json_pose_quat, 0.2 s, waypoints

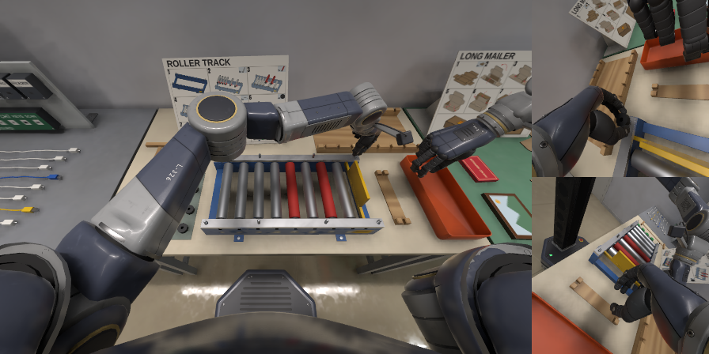R 396 -434 152, 0 0 -100, -18 98 0, 26, tips 15 26 125, 24 67 125, 6 68 125, -10 41 66, -21 40 59. L 510 -304 106, 0 0 -100, -65 76 0, 20, tips 14 -28 124, 23 -63 125, 6 -64 125, -10 -43 56, -22 -42 51. Base. Head 0 56. Camera 105 -3 555, 56 0 -83, 0 -100 0
{"right": {"position": [0.396, -0.434, 0.152], "rotation": [0.000, 0.089, -0.996, -0.001], "gripper": 0.026, "thumb": [0.015, 0.026, 0.125], "index": [0.024, 0.067, 0.125], "middle": [0.006, 0.068, 0.125], "ring": [-0.010, 0.041, 0.066], "little": [-0.021, 0.040, 0.059]}, "left": {"position": [0.510, -0.304, 0.106], "rotation": [0.000, -0.346, 0.938, 0.001], "gripper": 0.020, "thumb": [0.014, -0.028, 0.124], "index": [0.023, -0.063, 0.125], "middle": [0.006, -0.064, 0.125], "ring": [-0.010, -0.043, 0.056], "little": [-0.022, -0.042, 0.051]}, "base": [0.000, 0.000, 0.000], "head": [0.001, 0.978]}

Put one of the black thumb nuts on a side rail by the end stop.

{"right": {"position": [0.396, -0.433, 0.152], "little": [-0.022, 0.040, 0.059]}, "left": {"position": [0.508, -0.304, 0.101], "gripper": 0.005, "thumb": [0.015, -0.044, 0.119], "index": [0.022, -0.057, 0.123], "middle": [0.005, -0.055, 0.121], "ring": [-0.011, -0.043, 0.056], "little": [-0.021, -0.041, 0.051]}, "head": [0.002, 0.978]}
